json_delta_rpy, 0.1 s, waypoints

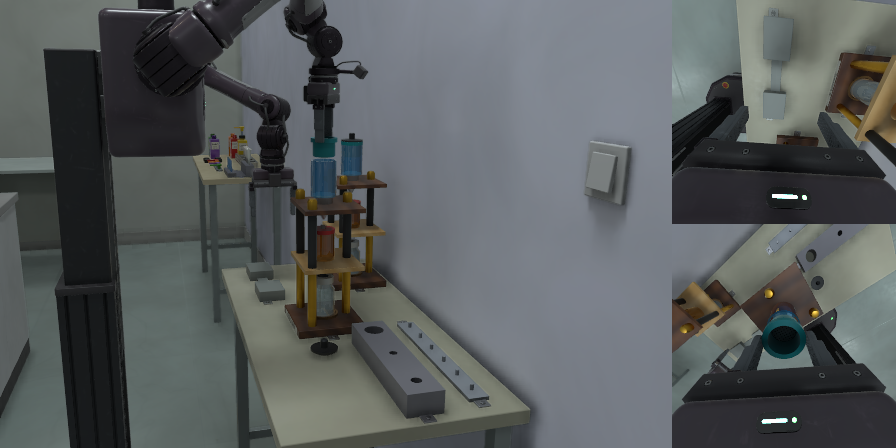R 413 57 460, 0 0 -100, -49 -87 0, 61. L 341 346 222, 0 0 -100, 100 1 0, 101. Base. Camera 56 -1367 602, 26 94 -23, 97 -26 1

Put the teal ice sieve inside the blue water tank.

{"right": {"position": {"x": -0.4, "y": 0.8, "z": -11.0}, "rotation": {"roll": 0.1, "pitch": -0.2, "yaw": 0.2}, "grip": 0.53}, "left": {"position": {"x": -0.1, "y": -0.8, "z": 0.3}, "rotation": {"roll": 0.0, "pitch": 0.2, "yaw": 0.8}}, "base": {"forward": 0.3, "left": 0.2, "turn_left": 0.0}}
